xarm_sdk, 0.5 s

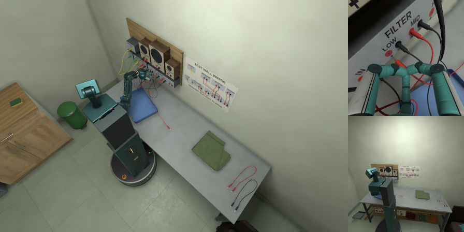R 173 -589 288, -39 -61 -69, -31 79 -53, 0, tips 0 -5 134, 8 5 139, -9 5 139. Base. Camera -827 156 1620, 36 -37 -86, -73 -68 0
arm.set_servo_cartesian([173.3, -589.0, 287.5, -142.5, -30.1, -179.6])
arm.set_gripper_position(0)
arm.move_thumb(0.0, -5.1, 134.4)
arm.move_index(8.3, 4.8, 138.9)
arm.move_middle(-8.6, 4.9, 138.7)
base.move(0.0, 0.0, 0.0)

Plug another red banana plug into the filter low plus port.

arm.set_servo_cartesian([173.5, -606.8, 286.8, -142.5, -30.1, -179.6])
arm.set_gripper_position(33)
arm.move_thumb(0.0, 5.0, 126.3)
arm.move_index(-12.6, -7.2, 118.8)
arm.move_middle(11.4, -7.1, 118.7)
